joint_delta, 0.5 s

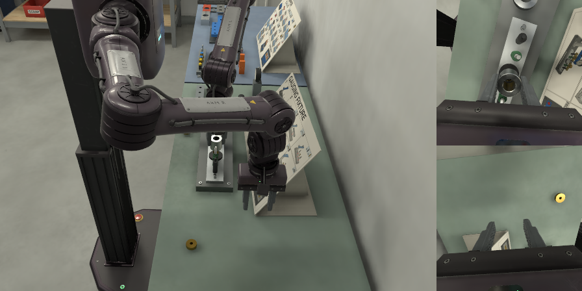R joints 84 77 -98 105 -77 -5 28, 414 -393 1042, 0 0 -100, -100 0 0, 50. L joints 92 -14 -123 95 -65 4 120, 304 -50 965, -3 17 -98, 98 21 0, 37. Torso joints 902. Base. Camera 308 -1025 1754, 0 77 -64, 100 2 3

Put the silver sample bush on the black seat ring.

R499500499500501499500500 L476502498485494483488464 T501 B500500500
